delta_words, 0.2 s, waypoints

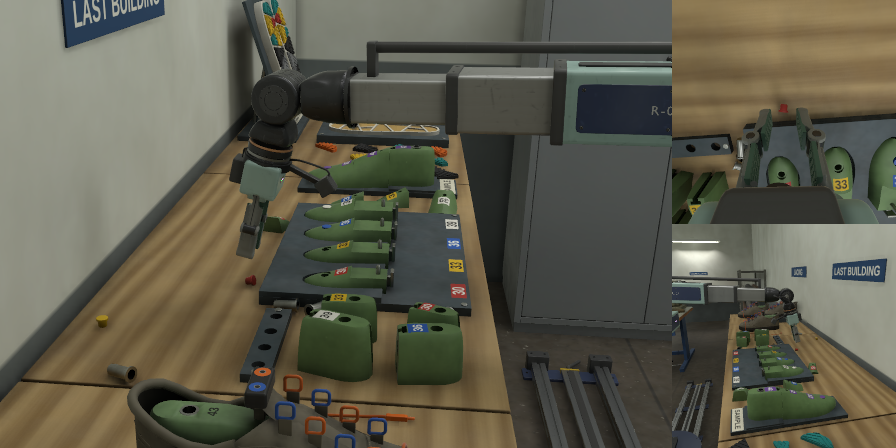R -121 448 1166, -22 98 4, 13 -1 99, 30. Camera 517, 1 34 94, 100 -2 0

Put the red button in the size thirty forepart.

R right 4 down 7 tipaway 2 cw 9 tipleft 10
